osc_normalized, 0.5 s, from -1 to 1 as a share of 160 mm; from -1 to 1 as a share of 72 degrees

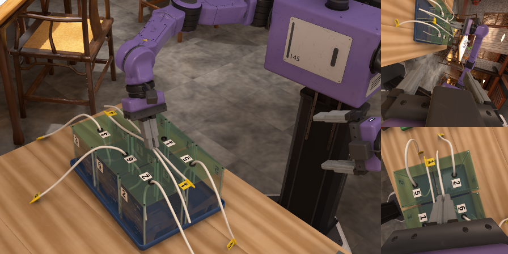R 684 -123 205, 11 37 -92, 96 -28 0, 5. L 566 260 354, -4 -90 -44, -9 -44 89, 94. Camera 1385 564 966, -63 -51 -59, -66 75 5

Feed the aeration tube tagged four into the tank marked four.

[-0.266, -0.196, 0.833, -0.176, 0.053, 0.016, 0.88, 0.000, 0.000, 0.000, 0.000, 0.000, 0.000, -1.00]
